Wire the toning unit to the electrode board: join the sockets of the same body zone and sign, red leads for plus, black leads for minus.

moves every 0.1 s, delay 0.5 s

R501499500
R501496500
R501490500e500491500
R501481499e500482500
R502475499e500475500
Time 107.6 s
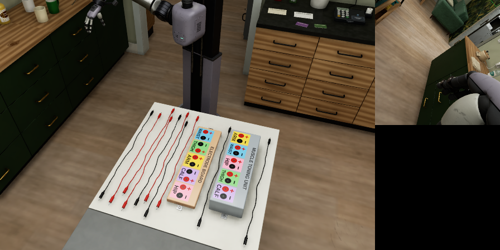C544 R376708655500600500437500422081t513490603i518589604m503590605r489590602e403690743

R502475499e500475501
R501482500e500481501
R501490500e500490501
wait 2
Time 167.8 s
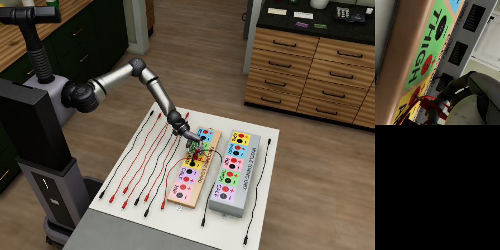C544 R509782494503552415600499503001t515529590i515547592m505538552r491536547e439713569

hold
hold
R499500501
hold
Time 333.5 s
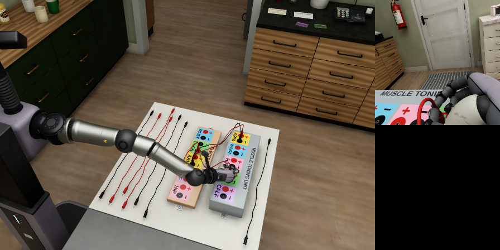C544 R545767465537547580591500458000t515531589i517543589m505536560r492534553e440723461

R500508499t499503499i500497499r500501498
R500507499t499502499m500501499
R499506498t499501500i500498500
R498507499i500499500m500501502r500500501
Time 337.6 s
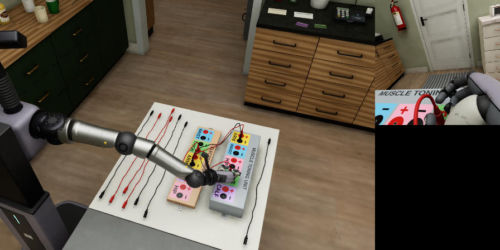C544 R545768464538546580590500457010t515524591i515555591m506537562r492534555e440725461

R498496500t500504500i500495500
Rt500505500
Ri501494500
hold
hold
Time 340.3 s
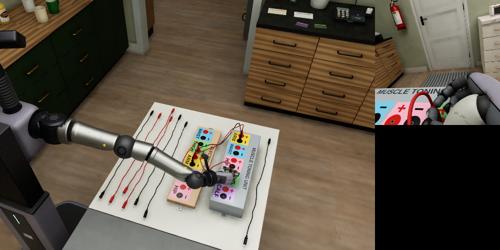C544 R545769463538546580590499457000t516531591i516547591m505537562r492534555e439730459

Rt498510495i499494497m500500497r500500498e497510496
Rt498509495r500500498
Rt498508496i500495498m500500498r500501498
Rm500500498r500501498
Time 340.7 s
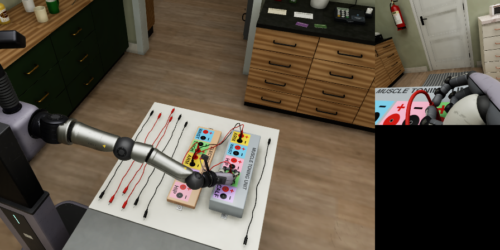C544 R545770463538546580590499457000t518531591i518546591m505537558r492534552e439733458

Rt498509496r500501498
Rt499510495i501494497m500501498
R500508502m500501499r500501499
R501505501t498506497i500497499m500500502r500500501e504493507
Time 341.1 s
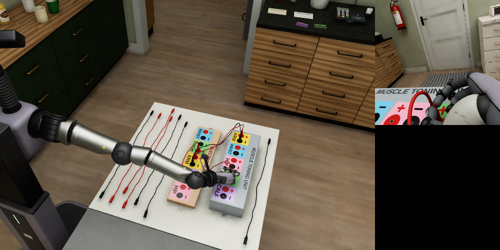C544 R545769463538546580590499457000t518531591i517546590m506537555r492534550e437736456

R501502501500500500500t497499499i498504500m500500505r500499504e505485510
R499501502t497494500i498508501m500498507r500498508e508476510
R498499502t497493501i498510502m500499507e506476507
R496497501t496493501e504477504
R495496501i499503501
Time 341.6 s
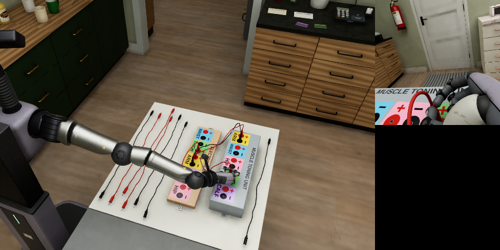C544 R545770463538546580590499457000t518531590i517546590m506538553r492536547e437736456

R494495500t499499500
R494491497t500501500
R494487492
R493477489i500499500
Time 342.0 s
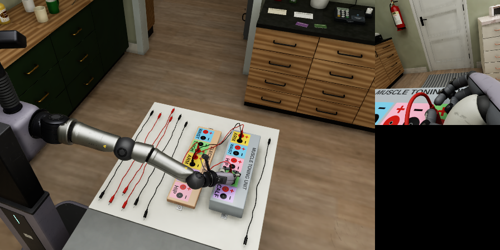C544 R546770463539546580590499457005t517526590i515553591m506536560r492534554e439730459

R492467487
R490458487
R487450487
R483445489
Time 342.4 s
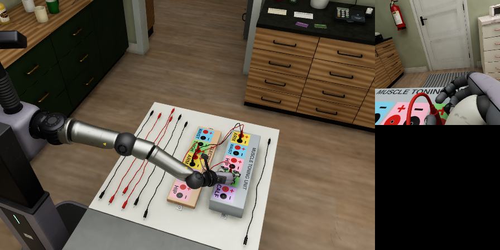C544 R545769463538546580590499457011t514523591i514556592m506536562r492534555e440725460

R477443493e496457526
R473443496
R469446498
R469452499
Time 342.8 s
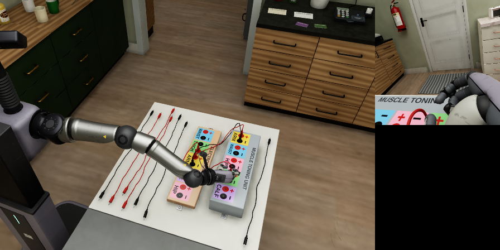C544 R543760460538546580591500458010t514523591i514555592m506536562r492534555e441718463

R472460500
R478470501
R487481501
R493491501
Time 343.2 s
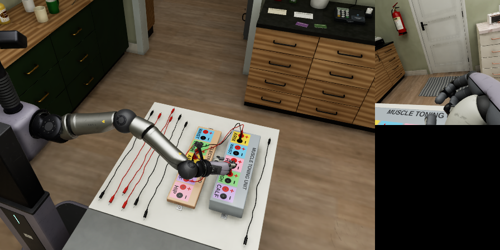C544 R537743457538547580590499457010t514523591i514555592m506536562r492534555e440704472

hold
hold
hold
hold
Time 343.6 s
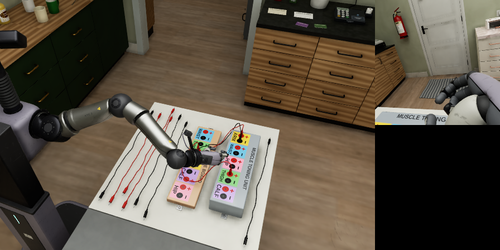C544 R528729456539546580590499457010t514523591i514555592m506536562r492534555e436694480

hold
R500500501
hold
hold
R500499500
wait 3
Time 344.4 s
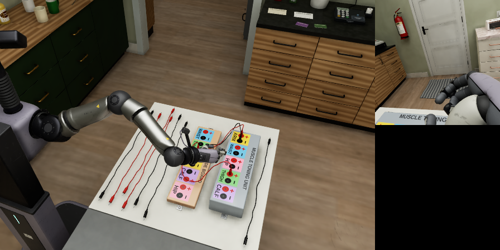C544 R526727457538546580590499457010t514523591i514555592m506536562r492534555e435692481

R499500501
hold
Re502499499
Re502496499
Re503492498
Re503490497
Re503487496
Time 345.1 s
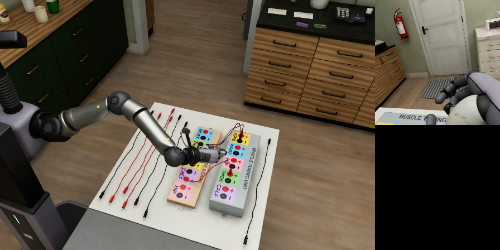C544 R527727457538546580590499457010t514523591i514555592m506536562r492534555e436693481

Re504486495
Re504485494
Re504485494
Re504485494
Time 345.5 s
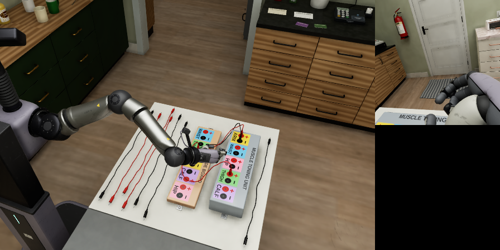C544 R527727457538546580590499457010t514523591i514555592m506536562r492534555e436691481

Re504485494
Re504485493
Re504485493
Re504487493
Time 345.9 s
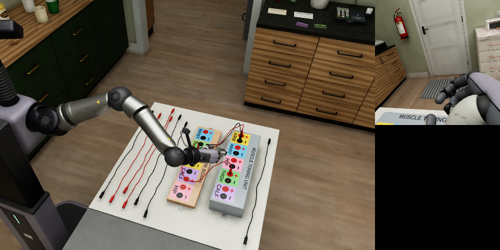C544 R527727457538546580590499457010t514523591i514555592m506536562r492534555e437687479

Re503489494
R499498501
hold
R499498501
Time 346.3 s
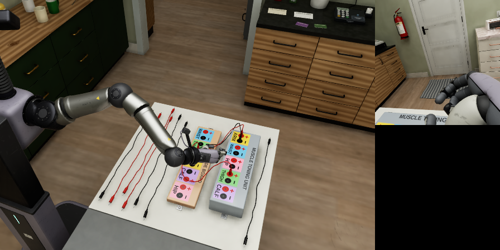C544 R527727457538546580590499457010t514523591i514555592m506536562r492534555e438681478

hold
hold
R499499501500500499500
R499500504500501498500
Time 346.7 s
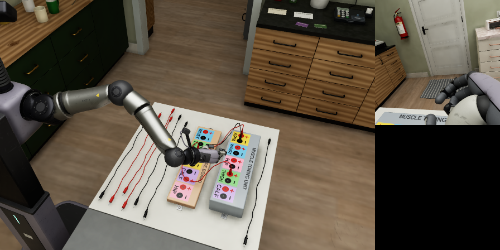C544 R527728457538546580590499457010t514523591i514555592m506536562r492534555e439677476

R500503509499502496500
R500506516497504493500e498493507
R498512524495506492500e497490511
R495518533492508492500e495485514
R490526542490509495500e493484519
R482534551487509499500e492483520
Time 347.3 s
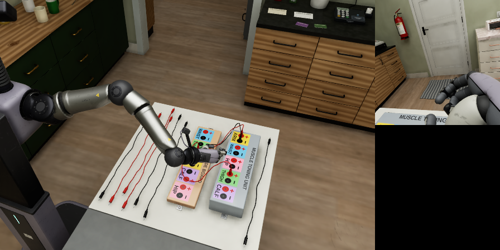C544 R527728457539546580590499457010t514523591i514555592m506536562r492534555e439677476

R472541560485507505500e490482522
R460546567482504510500e488480522
R448547572481499515500e486479522
R437546573480494519500e485479520
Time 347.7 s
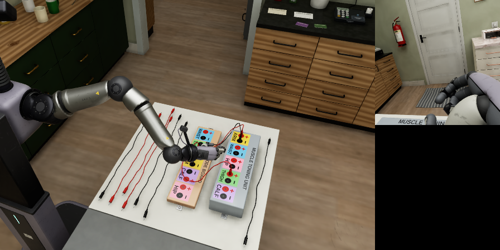C544 R527731463547546575587489452010t514523591i514555592m506536562r492534555e438674480

R431541570480490521500e485480518
R430534563482487521500e485482515
R434527552485486519500e487485512
R445519539488487515500e490488508
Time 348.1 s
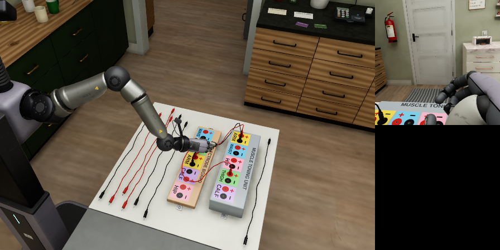C544 R520744480552558563583483446010t514523591i514555592m506536562r492534555e435668487

R461512526492490510500e494492504
R478506514
R490502506498497503500
hold
